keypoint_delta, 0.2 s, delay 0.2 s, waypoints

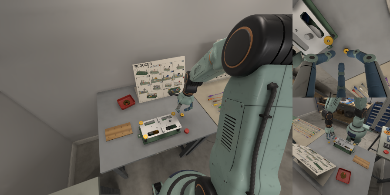R 231 606 428, 0 100 -1, 75 1 66, 35, tips 0 -26 146, 22 12 146, -22 13 146. Base. Camera 715, 0 76 65, 100 0 0

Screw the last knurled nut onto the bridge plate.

R524540510542500477462500523t500500500i501500500m499501500 B499500500
